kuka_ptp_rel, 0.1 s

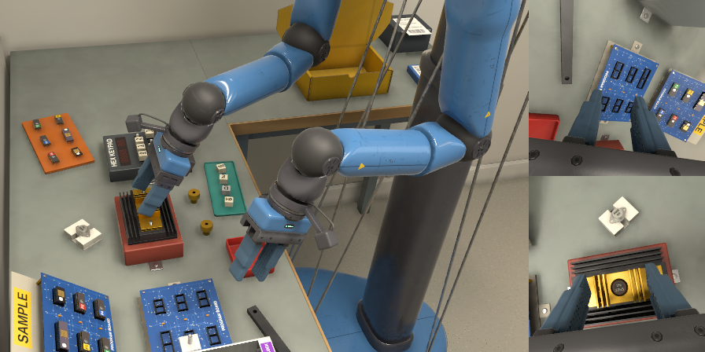R joints -36 8 89 -18 -73 -142, 520 20 99, 50 0 -87, -1 -100 0, 67. L joints 14 -20 127 0 -81 -91, 395 292 150, 43 11 -90, 87 20 44, 36. Torso joints 761. Base. Camera 633 949 895, -28 -73 -62, -95 29 8

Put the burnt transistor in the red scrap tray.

R: PTP_REL {A1 0.02, A2 0.01, A3 -0.35, A4 -0.02, A5 0.33, A6 0.09}
